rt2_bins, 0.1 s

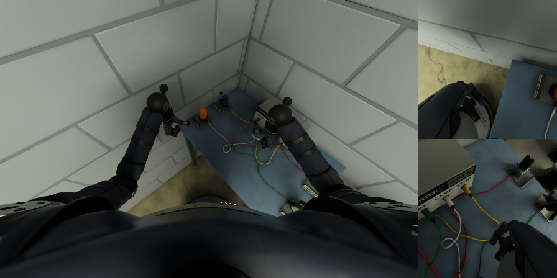R 434 -245 155, 35 37 -86, -45 -74 -51, 37, tips 15 11 114, 15 82 114, 6 43 74, -10 40 66, -21 39 59. L 482 121 166, 10 -68 -73, -1 -74 68, 37, tips 15 -11 113, 15 -83 115, 7 -44 74, -10 -40 66, -21 -39 59. Base. Head 0 62. Camera 114 1 743, 47 0 -88, 0 -100 0

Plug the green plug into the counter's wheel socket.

0 127 129 129 128 128 128 157 128 128 128 128 128 128 128 128 128 128 128 128 128 128 128 128 128 128 128 128 128 156 128 128 128 128 128 128 128 128 128 128 128 128 128 128 128 128 128 128 128 128
